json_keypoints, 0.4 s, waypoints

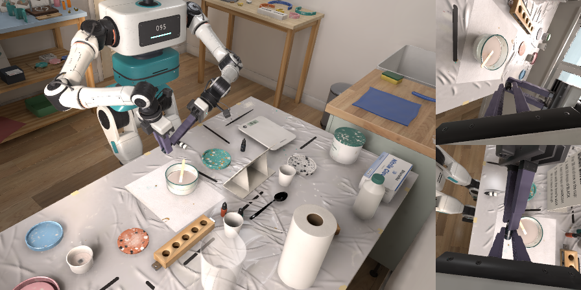R 492 -248 142, -4 34 -94, 100 2 -4, 19. L 492 -216 157, -2 -83 -56, 49 -50 71, 24. Base. Camera 1276 -854 903, -54 60 -60, 70 71 8
{"right": {"points": [496.7, -288.8, 254.4, 472.2, -248.6, 142.3, 511.2, -247.9, 140.8]}, "left": {"points": [494.3, -117.1, 224.4, 502.8, -227.1, 172.4, 481.3, -205.3, 141.2]}, "base": [0.0, 0.0, 0.000]}

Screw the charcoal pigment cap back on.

{"right": {"points": [496.8, -288.9, 254.2, 476.8, -248.6, 142.0, 506.7, -248.1, 140.8]}, "left": {"points": [493.7, -117.1, 224.4, 513.5, -218.8, 160.0, 470.6, -213.7, 153.5]}}
